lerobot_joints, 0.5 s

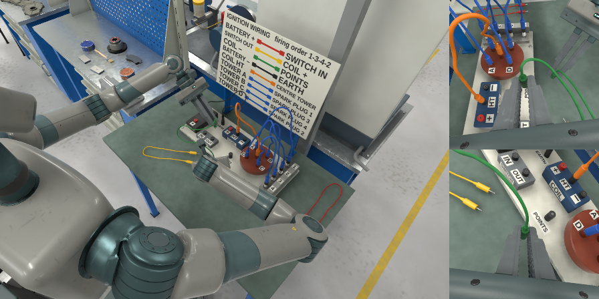R joints 51 37 -81 127 20 -78 49, 559 -71 98, 58 25 -77, 57 -80 17, 12. L joints 55 20 -44 82 88 -86 -52, 652 -9 217, -13 -71 -69, -99 16 2, 12. Torso joints 855. Base. Camera 31 -410 1005, 53 30 -80, 49 -87 1
{"right_j1.pos": 50.5, "right_j2.pos": 36.8, "right_j3.pos": -81.1, "right_j4.pos": 127.1, "right_j5.pos": 20.2, "right_j6.pos": -77.9, "right_j7.pos": 49.0, "right_grip.pos": 9, "left_j1.pos": 55.1, "left_j2.pos": 19.7, "left_j3.pos": -44.2, "left_j4.pos": 81.8, "left_j5.pos": 88.5, "left_j6.pos": -85.6, "left_j7.pos": -52.1, "left_grip.pos": 9, "t1.pos": 854.9, "forward.pos": 0.0, "left.pos": 0.0, "turn_left.pos": 0.0}

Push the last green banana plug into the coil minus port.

{"right_j1.pos": 54.5, "right_j2.pos": 32.9, "right_j3.pos": -71.7, "right_j4.pos": 113.2, "right_j5.pos": 23.9, "right_j6.pos": -78.9, "right_j7.pos": 57.9, "right_grip.pos": 0, "left_j1.pos": 49.3, "left_j2.pos": 15.4, "left_j3.pos": -46.4, "left_j4.pos": 71.9, "left_j5.pos": 82.3, "left_j6.pos": -76.7, "left_j7.pos": -59.6, "left_grip.pos": 0, "t1.pos": 854.3, "forward.pos": 0.0, "left.pos": -0.2, "turn_left.pos": 0.0}
